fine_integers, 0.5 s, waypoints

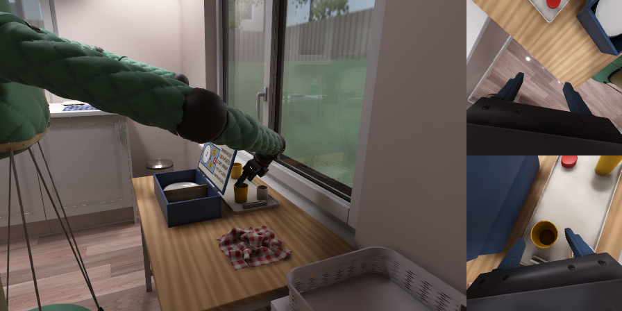R 830 40 96, -36 47 -81, 80 60 0, 80. L 649 470 251, 0 0 -100, -82 -57 0, 80. Base. Camera 447 -1022 531, 29 92 -28, 95 -30 0
83046,4036,9614,-11399,-22837,-3701,7982,64888,47009,25141,27806,-14545,21,7966,0,0,0

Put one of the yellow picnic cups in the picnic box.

81516,5952,6240,-11418,-22846,-3701,7982,64903,47039,25108,27805,-14542,19,7967,-5,-2,1
